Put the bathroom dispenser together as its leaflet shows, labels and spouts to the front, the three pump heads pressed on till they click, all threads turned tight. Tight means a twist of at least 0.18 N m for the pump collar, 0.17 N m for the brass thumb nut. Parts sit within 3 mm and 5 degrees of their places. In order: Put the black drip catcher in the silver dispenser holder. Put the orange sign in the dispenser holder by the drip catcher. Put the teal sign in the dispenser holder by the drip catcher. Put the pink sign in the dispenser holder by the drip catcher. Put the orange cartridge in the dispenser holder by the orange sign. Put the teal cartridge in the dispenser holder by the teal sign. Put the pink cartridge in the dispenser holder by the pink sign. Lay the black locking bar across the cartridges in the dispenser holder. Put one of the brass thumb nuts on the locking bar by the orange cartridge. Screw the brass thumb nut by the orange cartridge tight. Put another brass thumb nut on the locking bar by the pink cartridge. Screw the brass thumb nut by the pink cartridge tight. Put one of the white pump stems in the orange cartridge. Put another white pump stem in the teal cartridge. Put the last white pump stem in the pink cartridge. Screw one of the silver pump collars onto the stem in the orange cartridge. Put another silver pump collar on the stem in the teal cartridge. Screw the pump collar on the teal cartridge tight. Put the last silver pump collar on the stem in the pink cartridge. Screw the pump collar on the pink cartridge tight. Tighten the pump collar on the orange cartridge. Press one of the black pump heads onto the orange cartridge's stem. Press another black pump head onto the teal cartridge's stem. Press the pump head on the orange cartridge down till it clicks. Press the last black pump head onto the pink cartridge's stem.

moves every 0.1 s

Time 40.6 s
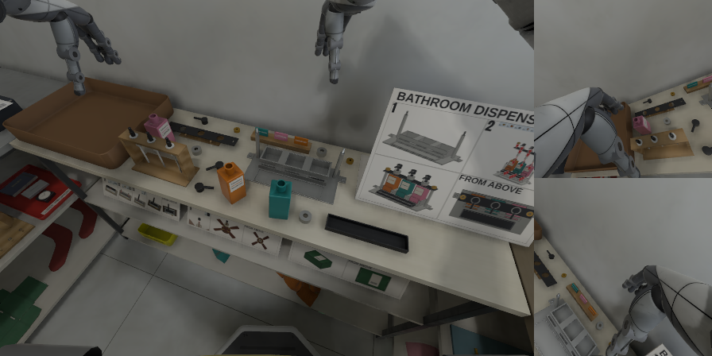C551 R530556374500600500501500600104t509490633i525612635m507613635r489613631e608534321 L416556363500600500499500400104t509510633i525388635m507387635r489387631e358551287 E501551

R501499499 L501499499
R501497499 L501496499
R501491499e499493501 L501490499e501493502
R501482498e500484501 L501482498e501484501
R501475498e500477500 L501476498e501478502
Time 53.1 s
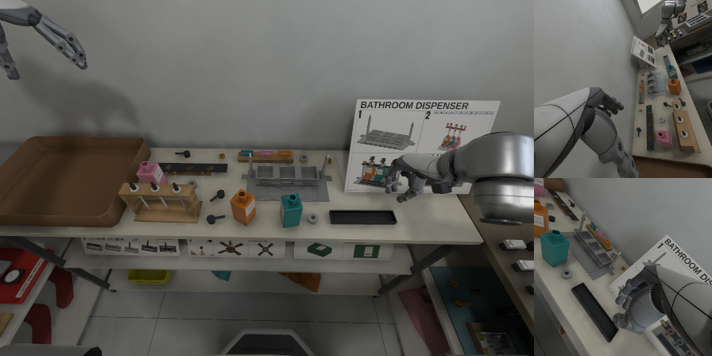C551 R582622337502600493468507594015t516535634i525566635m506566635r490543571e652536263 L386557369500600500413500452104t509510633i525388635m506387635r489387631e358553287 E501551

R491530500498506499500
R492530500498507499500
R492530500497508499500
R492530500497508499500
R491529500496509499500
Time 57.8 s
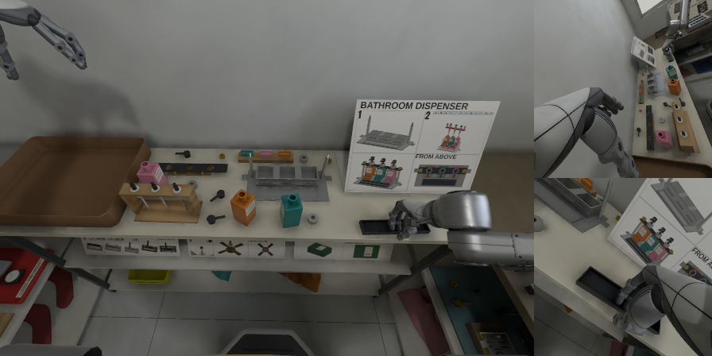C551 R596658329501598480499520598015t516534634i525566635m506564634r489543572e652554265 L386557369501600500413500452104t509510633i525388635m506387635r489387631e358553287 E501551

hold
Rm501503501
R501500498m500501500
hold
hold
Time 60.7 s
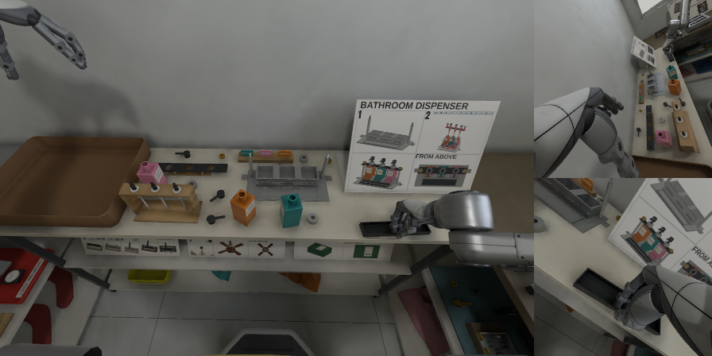C551 R596657328500598479499521598000t517542634i525556635m507557634r489544564e652553264 L386557369500600500413500452104t509510633i525388635m506387635r489387631e358553287 E501551

R492477503t500514495i498493497
R482471506t500514495i498492497m499493497r500501498
R468469512500501499500t500514495
R458470517t500513495r500502499
R453472519499501500500t500514495e485506540
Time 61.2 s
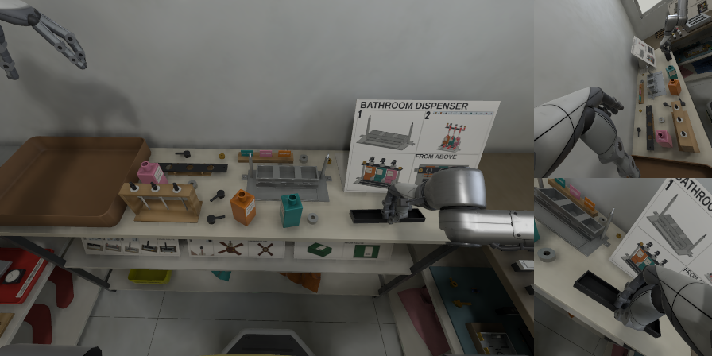C551 R584643334500598480501520598000t517542633i525556635m507557635r489546561e650551271 L386557369500600500413500451104t509510633i525388635m506387635r489387631e358553287 E501551

R451473519t500514495e481506544
R451474518500501500500t500514495e478506545
R451474518t500513495e474506546
R451474518500501500500t500513495e470503547
R451474519500502500500t500513495e466500547
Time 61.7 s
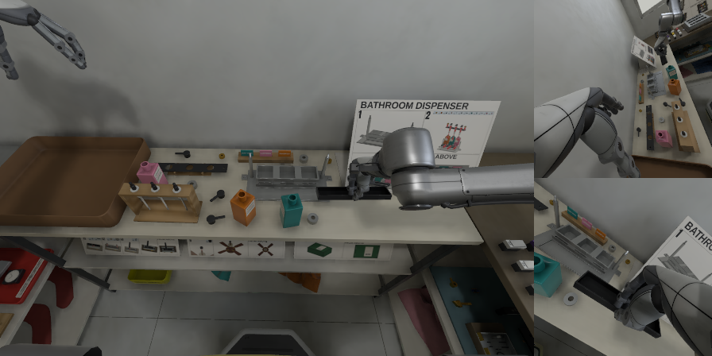C551 R560630343499598479502521598000t517542633i525556635m507557635r489547560e638553294 L386557369500600500413500452104t509510633i525388635m506387635r489387631e358553286 E501551

R452474519t500513495e464499544
R452475519500501500500t500513495e461498542
R451482519t499513495e458500540
R451492518501501500500t499513495e456503537
R457513516t499513495
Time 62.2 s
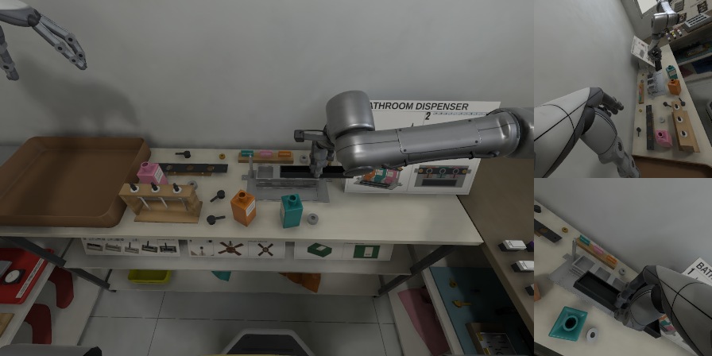C551 R531619354499598479505521598000t517542633i525556635m507557635r489547560e616553316 L386557369500600500413500452104t509510633i525388635m506387635r489387631e358553286 E501551

R465533513501501500500t499513495m500494497
R476547509t499513495
R485552506t499513495e479536505
R492550503501500501500t499513495m499494497e486533500
R496542501t499513495e491529497
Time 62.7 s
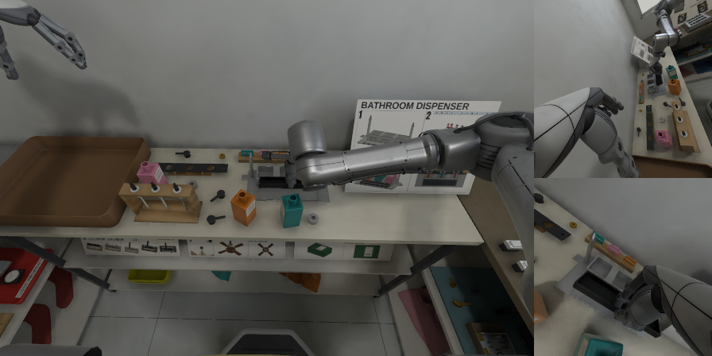C551 R518639359500598479506521597000t517542633i525556635m507557635r489547560e602569322 L386557369500600500413500452104t509510633i525388635m506387635r489387631e358553286 E501551

R498532499t499513495e493522497
R500522499t499513495
R502511499t499513495
R502503499t499513495
Rt499513495
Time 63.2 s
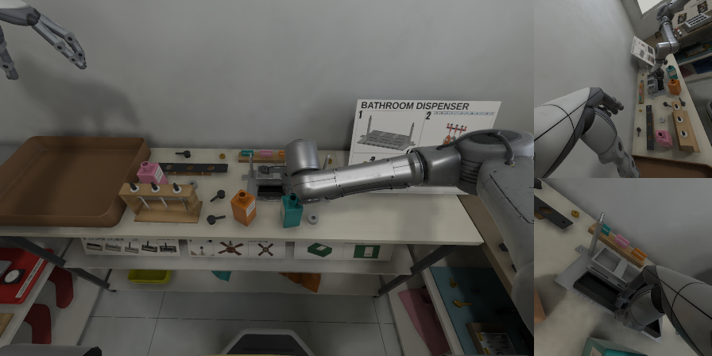C551 R517652360499598479506521598000t517542633i525556635m507557635r489547560e600575321 L386557369501600500413500452104t509510633i525388635m506387635r489387631e358552286 E501551

R501499499t499513495
Rt499513495
R501501497500499501500t498513495
R501503495500498501500t498513495
R501505495t498513495i498491496
R501506496t498513495
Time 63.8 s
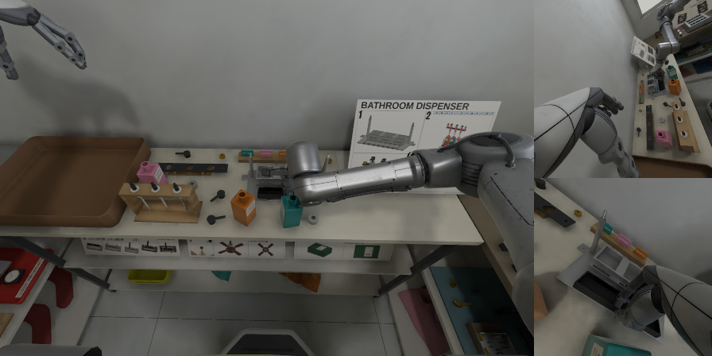C551 R517653359498598479504521598000t517542633i525556635m507557635r489547560e601577320 L386557369501600500413500452104t509510633i525388635m506387635r489387631e358553286 E501551

R501505498t498513495
R501504501t498513495i498492497
R501502503t498514495i498493497
R500501504t498514495
R500501503t498515495
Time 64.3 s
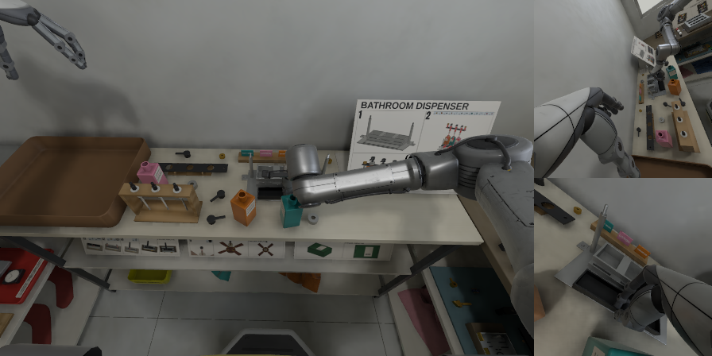C551 R517656360499598479504521598000t517541633i525555634m507556634r489547560e600578320 L386557369501600500413500452104t509510633i525388635m506387635r489387631e358553286 E501551

R501502501t498515495m499495498
R501503499t498515495
R501504498t498515495
Rt498515495m500496498
Rt498515495
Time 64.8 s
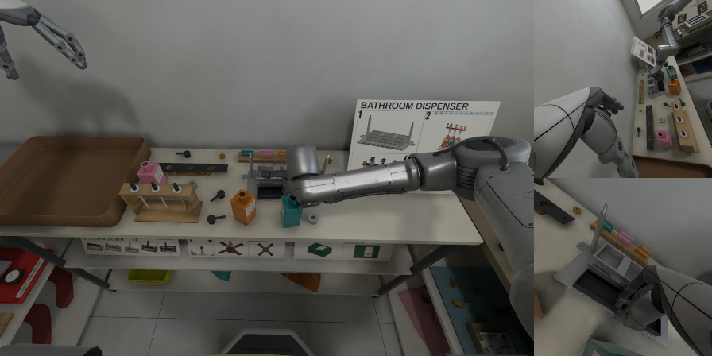C551 R517656361498598480504521598000t517540634i525554634m507556634r489547560e600579320 L386557369501600500413500452104t509510633i525388635m506387635r489387631e358553287 E501551

Rt498515495
Rt498516495
R501502498t498516494
R501499498t498516494
R501496498t498516494
Rt498515495
Rt498515495
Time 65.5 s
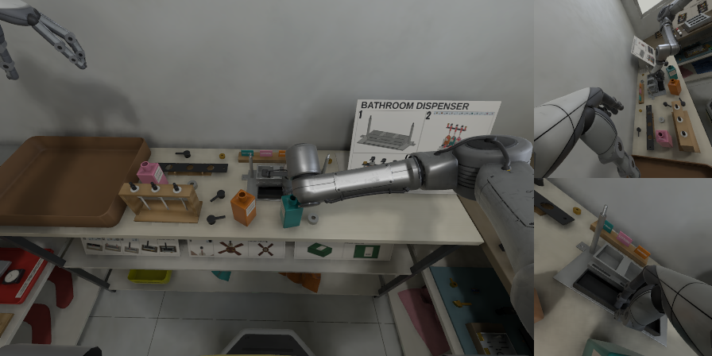C551 R517655360498598479504521598000t517541634i525555634m507556635r489547560e600578320 L386557369501600500413500452104t509510633i525388635m506387635r489387631e358552286 E501551

Rt497515495
Rt497515495
Rt497515495
Rt497515495
R501500498t497515494
R501502495500501499500t497515494
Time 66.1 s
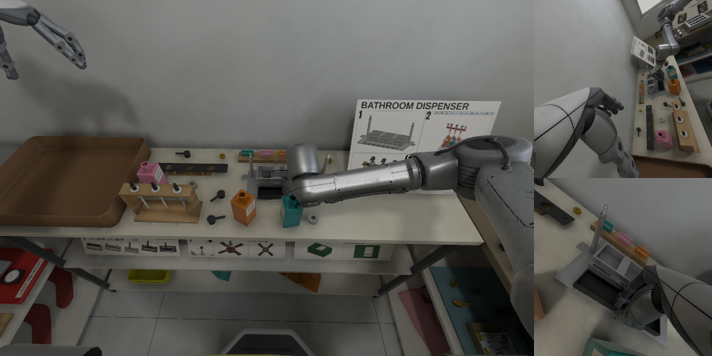C551 R517656360499598479504521598000t517541634i525555634m507556635r489547560e600578320 L386557369501600500413500452104t509510633i525388635m506387635r489387631e358552286 E501551

R501500494t497515494
R501496495t497514495
R501496498t497514495
R501499500t497514495
R501501502t497514495
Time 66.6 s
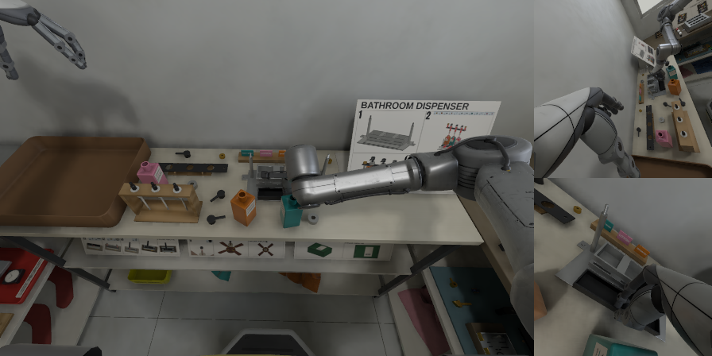C551 R517655359499598479505521598000t517541634i525555634m507557635r489547560e600578320 L386557369501600500413500452104t509510633i525388635m506387635r489387631e358553286 E501551

R501501504t497514495
R501501504t497515495
R501502501t497515495e497499502
R501503499t497515494e498500501
R501503498t497515494e497501501
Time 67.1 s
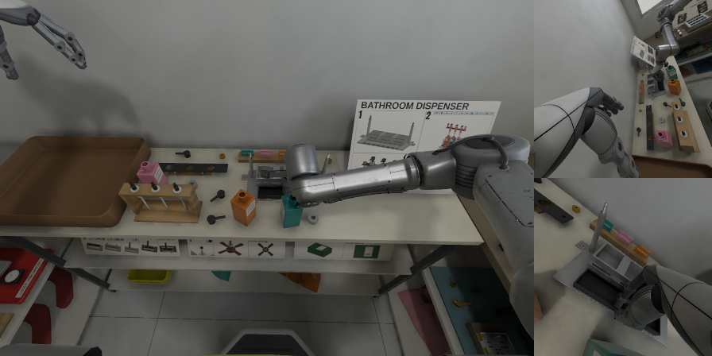C551 R517656360499598479505521598000t517541634i525555634m507556635r489547560e600578320 L386557369501600500413500452104t509510633i525388635m506387635r489387631e358553286 E501551

R501503498t497515494
Rt497515494
Rt496515494
R501503498t496515495i499494498
Rt496515495
R501501498t496515495m500496499
R501498498t496516494
R501496498t496515494
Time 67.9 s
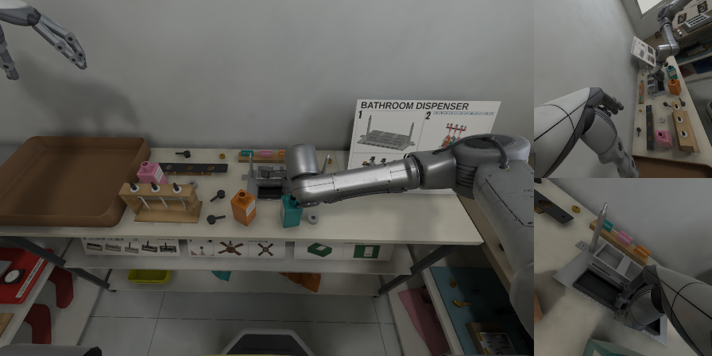C551 R517656360499598479505521598000t517541634i526555635m507556635r489547560e600578321 L386557369501600500413500452104t509510633i525388635m506387635r489387631e358553286 E501551

Rt496515494
Rt496515494
Rt496515494
Rt496515494
R501500498t496515494m499495497
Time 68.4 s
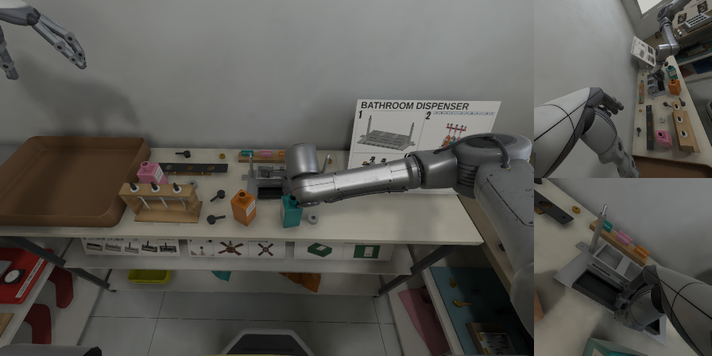C551 R517655360499598479505521598000t517541633i526555635m507557635r489547560e600577320 L386557369501600500413500452104t509510633i525388635m506387635r489387631e358552286 E501551

R501502497500502500500t496515494
R501501496t496515495
R501496496t496515495
Rt496515495
R501499500t496515494
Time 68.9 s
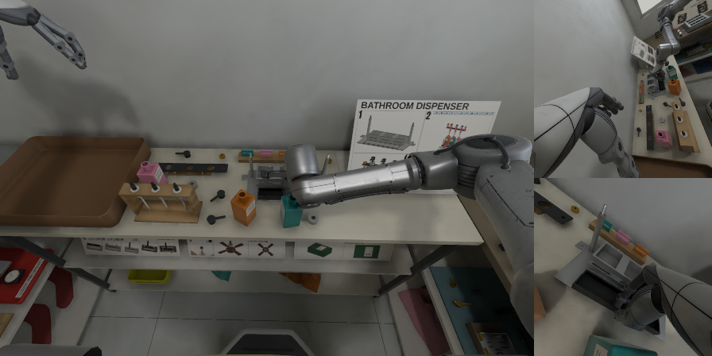C551 R517655359499598479507521598000t517541634i526555635m507557635r489547560e600578320 L386557369501600500413500452104t509510633i525388635m506387635r489387631e358553286 E501551

R501502502t496515494
R501502504t496515494
R501501503t496515494
R501502501t496515494m499496498
R501503500t496515494
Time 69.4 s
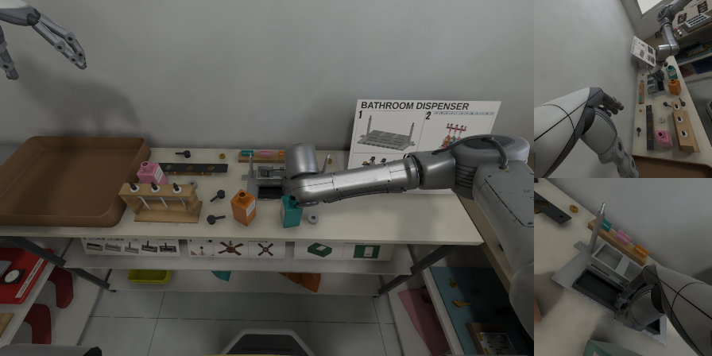C551 R517656360499598479507521598000t517541634i526555635m507557635r489547560e599578320 L386557369501600500413500452104t509510633i525388635m506387635r489387631e358553286 E501551

R501503499t496515494
R501504498t496516494
Rt496516495
Rt496516495
Rt496516494
Rt496516494i498495498
R502501498500501500500t496516494
